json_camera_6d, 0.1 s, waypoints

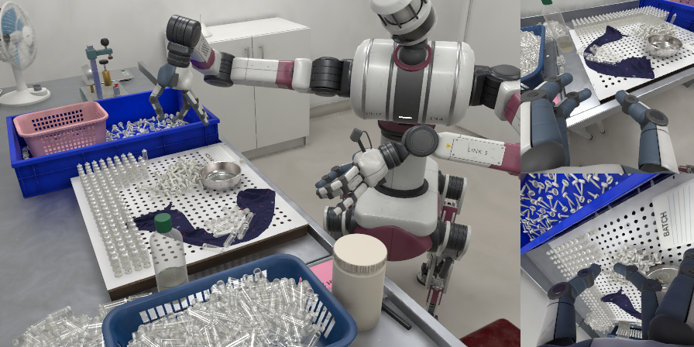R -253 -158 1337, -24 89 39, 96 17 21, 18, tips 0 -19 145, 23 103 129, 0 17 146, -23 103 129. L 147 32 1110, -88 44 17, -1 -38 92, 36, tips 0 22 145, 23 -58 147, 0 -32 147, -23 -88 140. Camera 676, -4 -88 -48
{"right": {"position": [-0.253, -0.158, 1.337], "rotation": [-0.121, -0.424, 0.898, 0.962, 0.172, 0.210], "gripper": 0.018, "thumb": [0.000, -0.019, 0.145], "index": [0.023, 0.103, 0.129], "middle": [0.000, 0.017, 0.146], "ring": [-0.023, 0.103, 0.129]}, "left": {"position": [0.147, 0.032, 1.110], "rotation": [-0.476, -0.811, -0.341, -0.012, -0.382, 0.924], "gripper": 0.036, "thumb": [0.000, 0.022, 0.145], "index": [0.023, -0.058, 0.147], "middle": [0.000, -0.032, 0.147], "ring": [-0.023, -0.088, 0.140]}}

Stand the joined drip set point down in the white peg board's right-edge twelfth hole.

{"done": true}
